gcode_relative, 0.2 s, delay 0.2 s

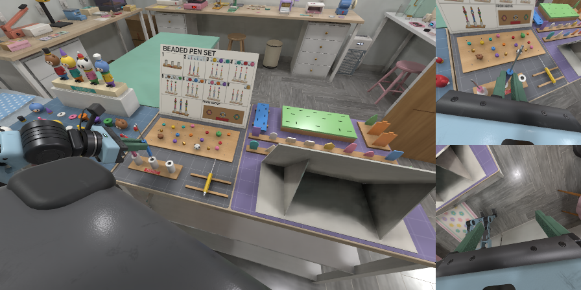R 390 -467 352, 0 0 -100, 0 -100 0, 110. L 371 416 126, 75 -20 -64, -25 -97 1, 13. Base. Head 30 48. Camera 184 39 515, 58 33 -74, 50 -87 0

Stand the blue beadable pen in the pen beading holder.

T2 G91 G1 X-0.6 Y-0.5 Z-8.4 A0.0 B0.0 C0.0 S8.7
